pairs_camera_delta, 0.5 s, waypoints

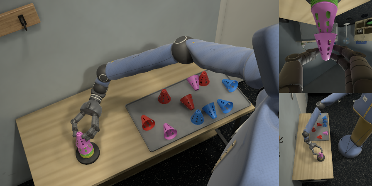R -281 199 1612, -32 87 -37, 92 18 -35, 35, tips 0 -29 176, 15 31 178, -15 26 177. Base. Camera 1570, -8 -59 -80

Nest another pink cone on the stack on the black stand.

position x=+4 y=+33 z=+44 rotation rx=+0.3 ry=+0.5 rz=-0.2 grip=-15 thumb thumb_x=+0 thumb_y=+9 thumb_z=-3 index index_x=+0 index_y=-8 index_z=-2 middle middle_x=+0 middle_y=-5 middle_z=-1 | base forward=+0 left=+0 turn_left=+0.0
